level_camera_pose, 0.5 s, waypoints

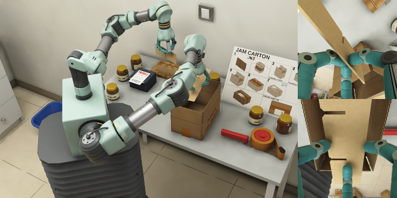R 138 1123 1376, 1 100 3, 55 1 -84, 52, tips 0 -39 144, 32 20 144, -22 13 140. L 20 1116 1646, 6 99 -10, 74 2 68, 0, tips 0 10 132, 5 -5 132, -5 -5 131. Base. Camera 1380, -5 65 75, 100 7 0
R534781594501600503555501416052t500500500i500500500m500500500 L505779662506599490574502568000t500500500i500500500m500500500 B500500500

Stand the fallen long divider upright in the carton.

R536782594501600501582500442037t500509497i493488496 L505779662507599490574502568016t500481484i478515475m521515475
